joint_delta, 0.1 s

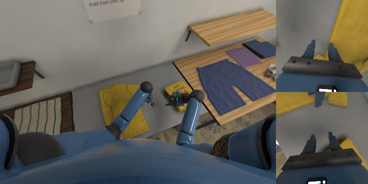R joints 22 -4 113 38 -105 73, 433 -217 102, 23 55 -80, 96 2 29, 44. L joints -37 15 93 0 -107 60, 433 -51 69, 0 0 -100, -39 92 0, 44. Torso joints 672. Base. Head 0 60. Camera 97 0 821, 50 0 -87, 0 -100 0

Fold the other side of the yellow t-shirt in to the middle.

R486487516486475431497 L512515479500506532500 B500500500
